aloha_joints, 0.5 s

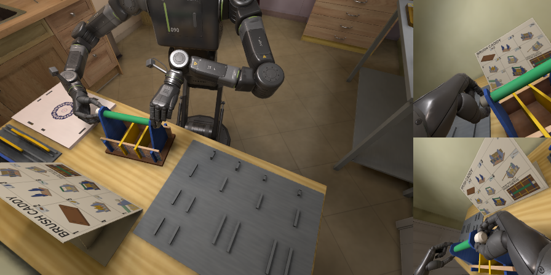R joints 8 62 -20 102 139 -30 22, 461 -243 181, 9 100 1, 95 -8 -30, 21, tips 15 29 124, 22 64 126, 4 65 125, -12 58 122, -28 60 109. L joints 68 26 -81 121 10 -86 86, 476 -9 186, 41 -17 -90, -90 6 -42, 14, tips 15 -25 124, 15 -64 125, 7 -45 63, -10 -43 56, -22 -42 51. Torso joints 347. Base. Camera 868 255 720, -56 -12 -82, -19 98 -1
[1.183, 0.450, -1.412, 2.106, 0.183, -1.499, 1.498, 0.15, 0.015, -0.025, 0.124, 0.015, -0.064, 0.125, 0.007, -0.045, 0.063, -0.010, -0.043, 0.056, -0.022, -0.042, 0.051, 0.134, 1.084, -0.344, 1.772, 2.423, -0.528, 0.387, 0.22, 0.015, 0.029, 0.124, 0.022, 0.064, 0.126, 0.004, 0.065, 0.125, -0.012, 0.058, 0.122, -0.028, 0.060, 0.109, 0.347, 0.000, 0.000, 0.000]

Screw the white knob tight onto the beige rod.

[1.183, 0.449, -1.412, 2.107, 0.182, -1.499, 1.498, 0.00, 0.016, -0.045, 0.119, 0.018, -0.043, 0.118, 0.007, -0.045, 0.063, -0.010, -0.043, 0.056, -0.022, -0.042, 0.051, 0.601, 1.241, -0.784, 1.740, 2.202, -0.759, 1.286, 0.05, 0.019, 0.056, 0.114, 0.020, 0.048, 0.120, 0.004, 0.056, 0.122, -0.012, 0.058, 0.122, -0.028, 0.060, 0.109, 0.346, 0.000, 0.000, 0.000]
